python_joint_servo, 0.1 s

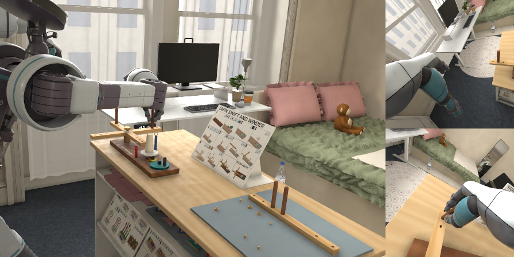R joints 104 -6 -89 61 45 -85 88, 846 249 145, 0 0 -100, 95 -31 0, 8, tips 21 42 153, 34 72 155, 9 70 155. L joints 71 119 -40 130 80 -67 61, 454 576 382, 0 0 -100, -82 -57 0, 119, tips 21 14 152, 30 -130 154, 6 -130 154. Torso joints 487. Base. Camera -526 -1398 755, 68 67 -29, 71 -70 7
right.servo_j([1.820, -0.101, -1.556, 1.071, 0.790, -1.490, 1.533])
right.gripper.move(0.008)
right.move_thumb(0.021, 0.042, 0.153)
right.move_index(0.034, 0.072, 0.155)
right.move_middle(0.009, 0.070, 0.155)
left.servo_j([1.231, 2.074, -0.694, 2.270, 1.402, -1.164, 1.071])
left.gripper.move(0.119)
left.move_thumb(0.021, 0.014, 0.152)
left.move_index(0.030, -0.130, 0.154)
left.move_middle(0.006, -0.130, 0.154)
torso.move(0.487)
base.move(0.000, 0.000, 0.000)

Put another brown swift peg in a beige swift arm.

right.gripper.move(0.011)
right.move_thumb(0.022, 0.042, 0.154)
right.move_index(0.034, 0.073, 0.155)
right.move_middle(0.009, 0.073, 0.155)
